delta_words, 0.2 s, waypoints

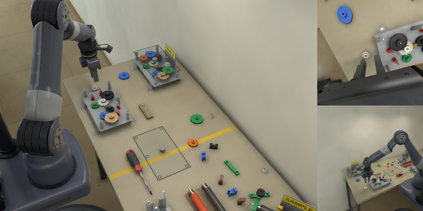R -287 1001 1213, 4 100 1, 45 -1 -89, 27. Base. Camera 1907, 0 70 72, 100 1 0

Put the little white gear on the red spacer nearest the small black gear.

R left 12 down 25 away 14 tipnear 1 tipleft 1 B500500500
